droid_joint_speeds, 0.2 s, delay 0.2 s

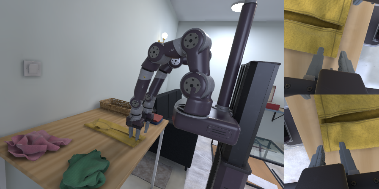R joints -24 15 80 68 29 15 -93, 344 -31 58, 1 14 -99, 100 -1 1, 33. L joints -15 14 79 72 33 14 -108, 347 84 59, 0 -14 -99, -100 1 0, 34. Torso joints 782. Base. Camera 24 753 463, 41 -89 -19, -89 -44 14

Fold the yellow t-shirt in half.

[-0.01, 0.26, 0.11, -0.31, 0.13, -0.06, -0.12, 0.65, -0.02, 0.24, 0.17, -0.35, 0.15, -0.05, -0.13, 0.64, 0.001, 0.000, 0.000, 0.00]
